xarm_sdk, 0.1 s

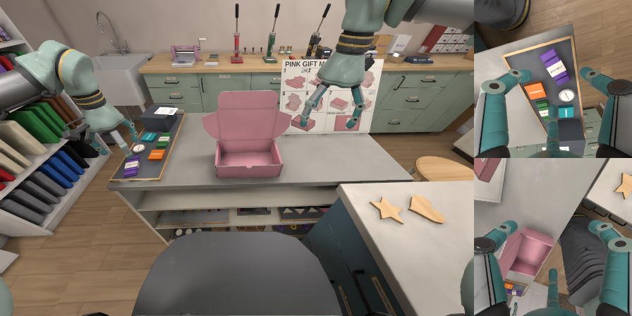R 497 -236 1072, 0 0 -100, -100 4 0, 121, tips 0 -69 147, 60 35 147, -58 33 147. L 493 371 957, 0 0 -100, -29 96 0, 85, tips 0 56 147, 40 -23 147, -43 -25 147. Base. Head 0 45. Camera 107 1 1299, 70 0 -71, 0 -100 0
right.set_servo_cartesian([496.8, -235.5, 1072.1, 179.9, 0.1, -92.5])
right.set_gripper_position(722)
right.move_thumb(0.0, -69.3, 146.5)
right.move_index(59.9, 34.8, 146.9)
right.move_middle(-57.6, 33.4, 146.6)
left.set_servo_cartesian([493.0, 370.8, 956.8, 179.9, -0.2, -163.0])
left.set_gripper_position(509)
left.move_thumb(0.0, 55.8, 146.8)
left.move_index(40.3, -23.2, 146.8)
left.move_middle(-42.5, -24.8, 147.0)
base.move(0.0, 0.0, 0.0)
head.move(0.0, 45.0)

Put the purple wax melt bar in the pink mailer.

right.set_servo_cartesian([521.8, -230.1, 1092.1, 179.8, 0.1, -69.9])
right.set_gripper_position(681)
right.move_thumb(0.0, -66.3, 146.3)
right.move_index(56.0, 32.8, 146.9)
right.move_middle(-53.6, 30.4, 146.5)
left.set_servo_cartesian([493.0, 370.9, 956.8, 179.9, -0.2, -163.0])
left.set_gripper_position(431)
left.move_thumb(0.0, 47.3, 146.8)
left.move_index(36.6, -21.1, 146.8)
left.move_middle(-35.6, -20.8, 147.0)
base.move(0.1, -0.1, 0.0)
